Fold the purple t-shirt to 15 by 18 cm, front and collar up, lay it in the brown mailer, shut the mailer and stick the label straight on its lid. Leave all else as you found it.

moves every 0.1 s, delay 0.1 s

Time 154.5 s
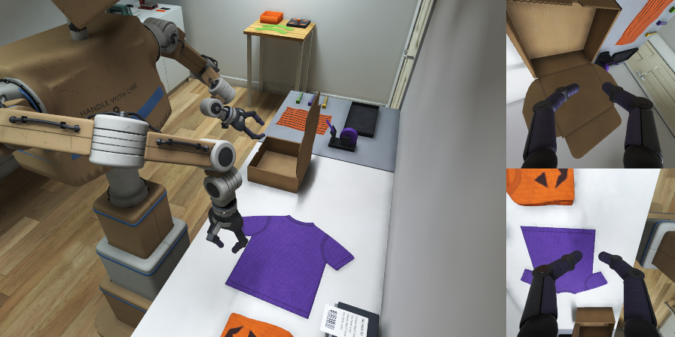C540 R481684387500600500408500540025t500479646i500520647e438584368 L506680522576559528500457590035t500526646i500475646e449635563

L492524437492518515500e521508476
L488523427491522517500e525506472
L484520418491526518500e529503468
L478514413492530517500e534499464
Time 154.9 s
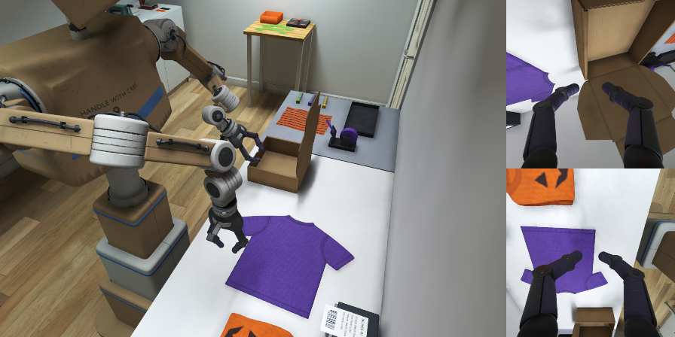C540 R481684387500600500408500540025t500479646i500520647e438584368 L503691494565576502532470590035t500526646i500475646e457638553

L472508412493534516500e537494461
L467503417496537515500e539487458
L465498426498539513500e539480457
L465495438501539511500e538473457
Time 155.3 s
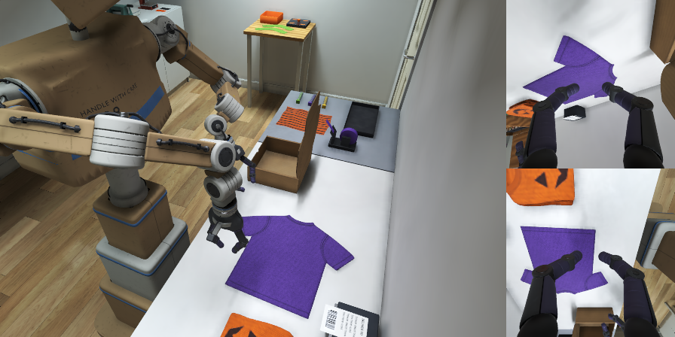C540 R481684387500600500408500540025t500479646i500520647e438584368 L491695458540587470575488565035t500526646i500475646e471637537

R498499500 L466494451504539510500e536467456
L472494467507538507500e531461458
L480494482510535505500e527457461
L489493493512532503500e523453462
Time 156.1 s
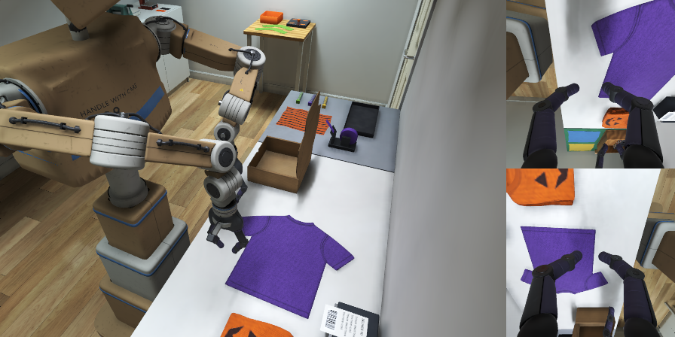C540 R481684387500600500408500540025t500479646i500520647e438584368 L479691442499598480597497477035t500526646i500475646e493605505

L520486516512511498500e501464481
L519485514510508498500e499469485
L515487511508506498500e498476487
L510490508505504499500e499485492
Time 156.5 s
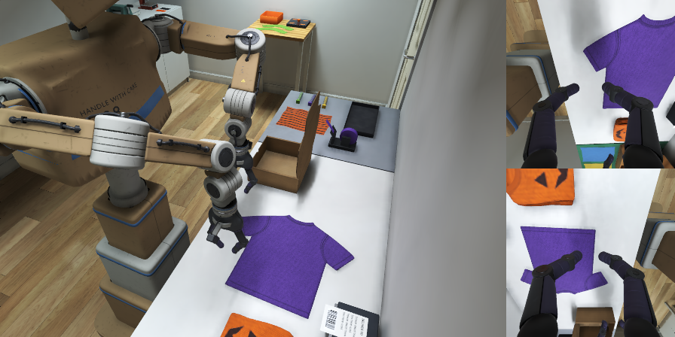C540 R481684387500600500408500540025t500479646i500520647e438583369 L488686449499600496593499462035t500526646i500475646e495589497

L505494505503502499500e500492495
hold
L499499501
hold
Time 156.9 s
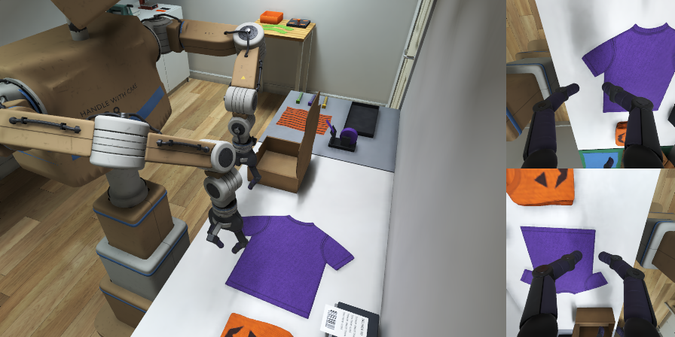C540 R481684387500600500408500540025t500479646i500520647e438584368 L490684450500600500591500460035t500526646i500475646e494585495

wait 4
L498499501
hold
hold
L499499500
R498500500e501507500 L499501500
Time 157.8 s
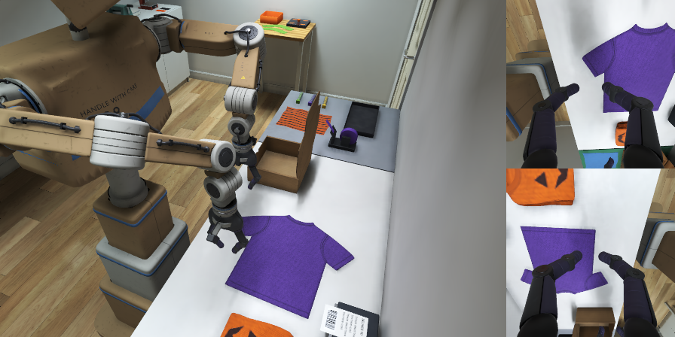C540 R481684387500600500408500540025t500479646i500520647e438584368 L490684451500600500592500460035t500526646i500475646e494585496

R498505500e500514499 L498506500e500514501
R498512500e500521499 L498512500e501524502
R498519500e500527499 L499518501e501531503
R499523500e500531500 L499523500e500534502
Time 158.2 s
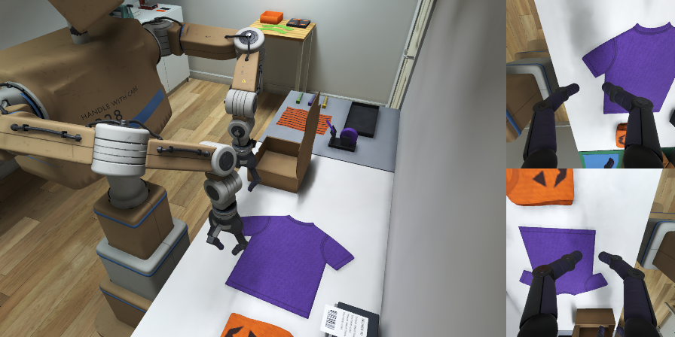C540 R481687387500600500408500540025t500479646i500520647e438588368 L490688450500600500592500460035t500526646i500475646e494590496

R498528500e500535501 L499528500e500538501
R498527500e501532502 L499527500e500535500
R498524500e501529502 L499524500e500531500
R498523500e501529501 L498523500e500530500
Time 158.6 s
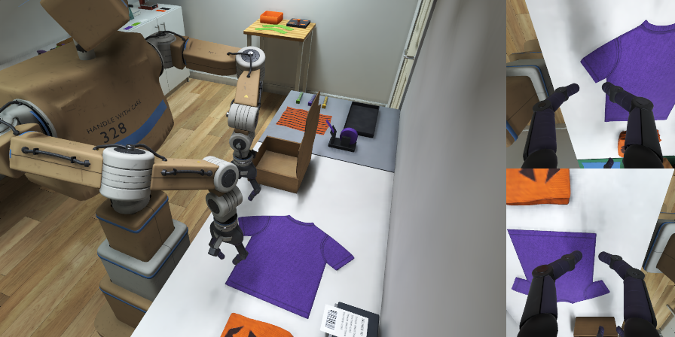C540 R481698387500600500408500540025t500479646i500520647e438601367 L490699451500600500592500460035t500526646i500475646e495604497

R498522500e500528500 L498522500e500529500
R498522500e500527501 L498522501e500528500
R498520500e501526501 L499520500e500527500
R499520500e501526501 L499519500e500527500
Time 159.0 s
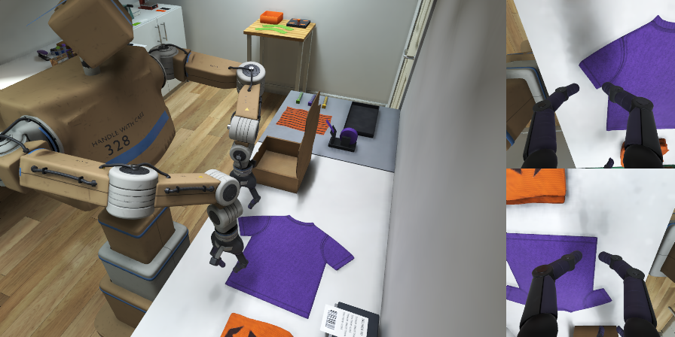C540 R481708387500600500408500540025t500479646i500520647e438612366 L490709451500600500592500460035t500526646i500475646e495616498

R499521500e501526501 L499521501e500528500
R498521500e501528500 L498522500e500530500
R498517500e500525499 L499518500e500528500
R498512500e500521499 L499512500e500522500
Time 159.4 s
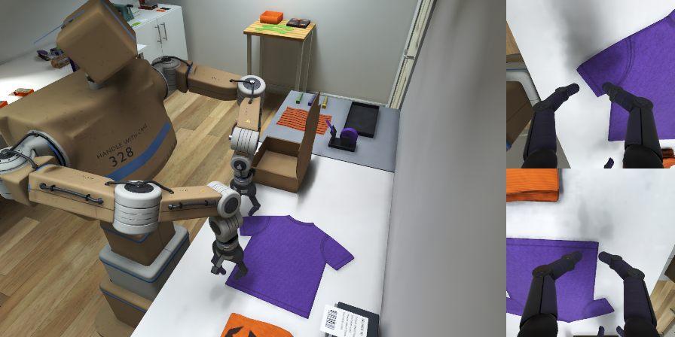C540 R481718387500600500408500540025t500479646i500520647e438623366 L490718451500600500592500460035t500526646i500475646e495628499

R498506500e500513500 Le500515500
Re500507501
hold
hold
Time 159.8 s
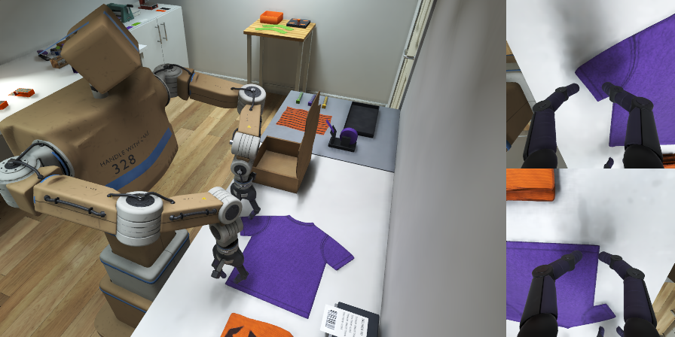C540 R481721387500600500408500540025t500479646i500520647e437629365 L490722451500600500591500460035t500526646i500475646e495635500

hold
R500502502 L499503501
R501506503 L500506501e500499498
R502509505 L501508502e500498498
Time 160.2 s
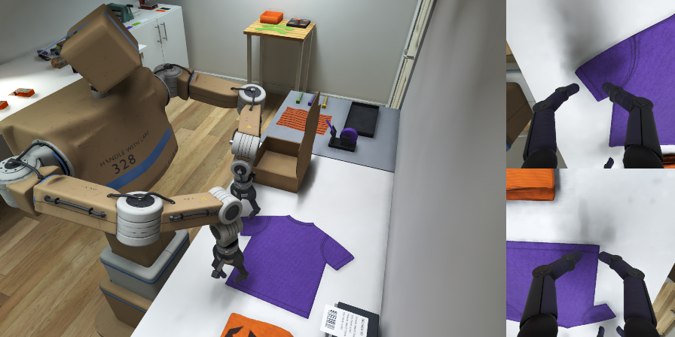C540 R481722387500600500408500540025t500479646i500520647e438629365 L490722451500600500592500460035t500526646i500475646e495635500

R503509505 L501509503e500499498
R503509505 L500510503e499502498
R502510505 L500510503500500500500e499503498
R502509505 L501508502e499502496
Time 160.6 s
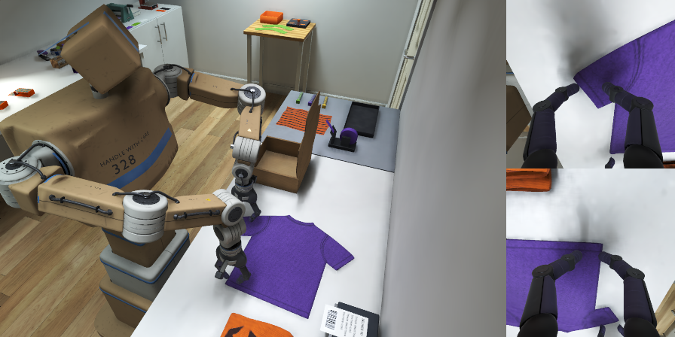C540 R483726389500600500408500540025t500479646i500520647e439633370 L491727452500600500592500460035t500526646i500475646e495635499

R502508504 L500507502e499502496
L500503501500500500500e500499498
R499500501
hold
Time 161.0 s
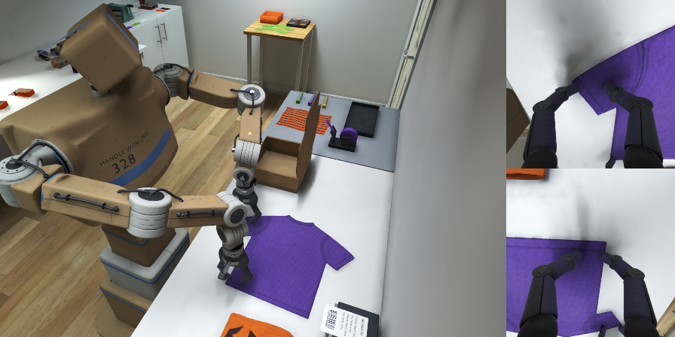C540 R484730391500600500408500540025t500479646i500520647e439635374 L491730452500600500592500460035t500526646i500475646e495635499

hold
hold
R498500499 L498500500
R498501499 L498501500
R498501500 L499501500
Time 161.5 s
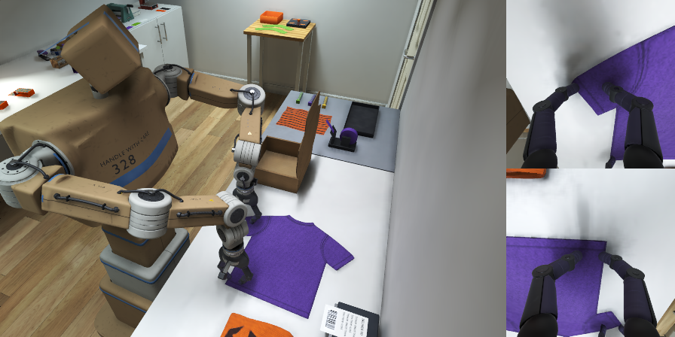C540 R484730391500600500408500540025t500479646i500520647e439635374 L491730452500600500592500460035t500526646i500475646e495635499

R498501500 L499501500
R498502500
L499501500
R497502500
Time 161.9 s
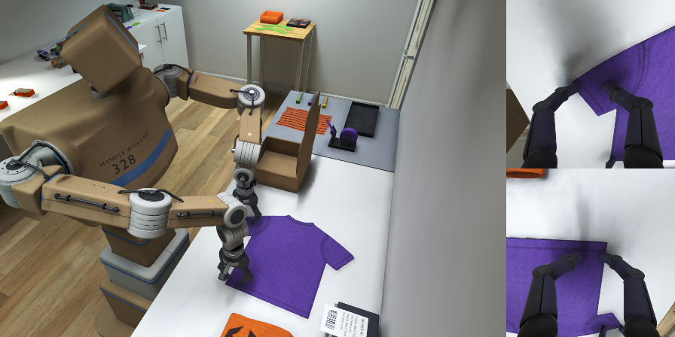C540 R484731391500600500408500540024t500479646i500520647e439636375 L491730452500600500592500460035t500526646i500475646e495635499

Lt500500501
R497501500
Ri500501500 Li500500501
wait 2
Lt500501500
Lt500502500
hold
Rt500500501
Rt500504501i500496501 Lt500496500i500505500
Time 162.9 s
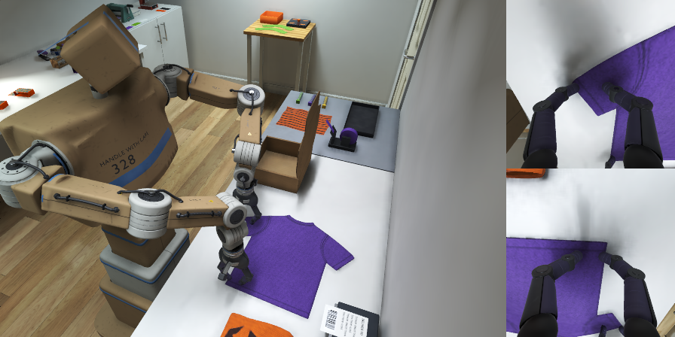C540 R484731391500600500408500540025t500479646i500520646e439636374 L491730452500600500592500460034t500526646i500475647e495635499

Ri500496500
Rt500505500i500495500 Lt500495500i500505500
Rt500506500i500495500 Lt500495500i500505500
Rt500506500i500495500 Li500504500
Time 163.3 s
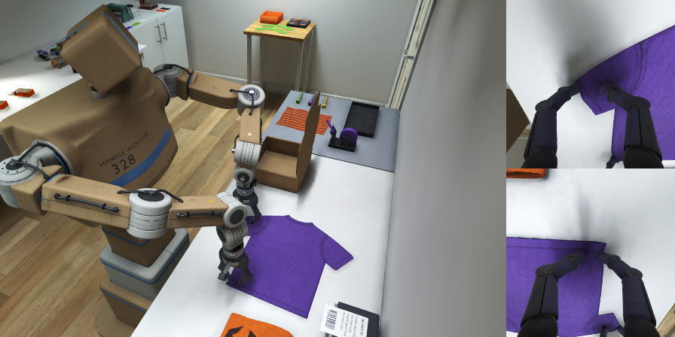C540 R485731391500600500408500540016t500484646i500516647e439636374 L491730452500600500592500460026t500522646i500479646e495635498

Rt500505500i500495500 Lt500496500i500504500
Rt500505500i500495500 Lt500496500i500504500
R497501500t500505500i500495500 Lt500496500
Rt500505500i500495500 Lt500496501i500504501
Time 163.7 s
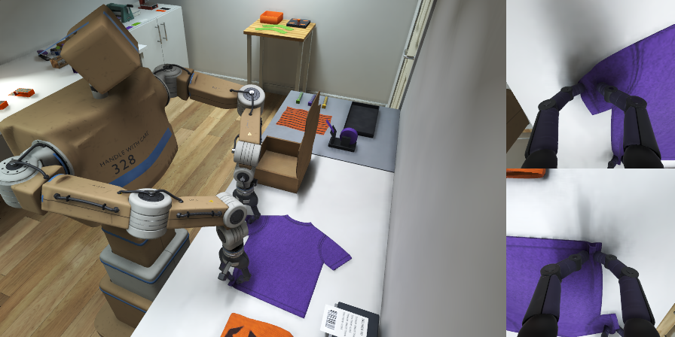C540 R484731391500600500408500540004t500490646i500511647e439636374 L491731452500600500592500460016t500517646i500484646e495635499

Rt500505500i500495500 Lt500496501
Rt500500499i500494500 Lt500496500i500504500
Rt500504498i500493497 Lt500495500i500505500
Rt500514493i500480490 Lt500495500i500505500
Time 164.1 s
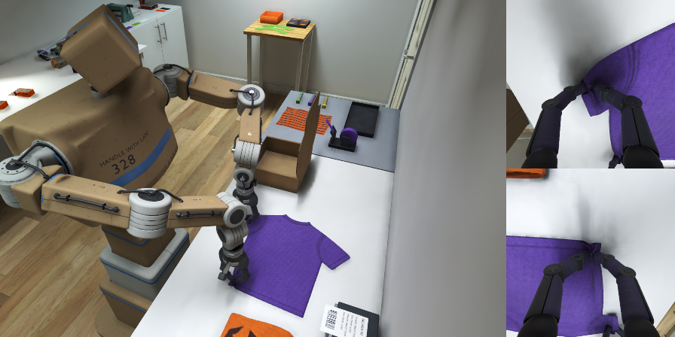C540 R484730391500600500408500540001t500491646i500509648e439636374 L491730452500600500592500460007t500512646i500488646e495635499

Rt500523488i500470481 Lt500495500
Rt500525486i500466478 Lt500495500i500504500
Lt500499500i500505500
hold
L498501501t500490496i500513494
Lt500481490i500524486
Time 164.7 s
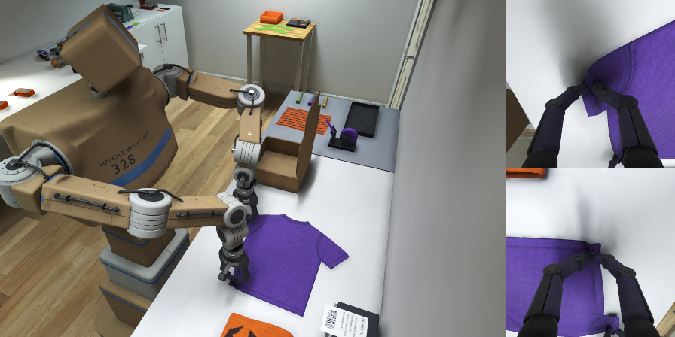C540 R484731391500600500408500540000t500493646i500509647e439636374 L491730452500600500592500460001t500509647i500492647e495635499

Lt500474485i500533478
hold
hold
hold
hold
L498501501
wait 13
R496498501 L497498501
R493495502 L495494502
R491493503 L494490503
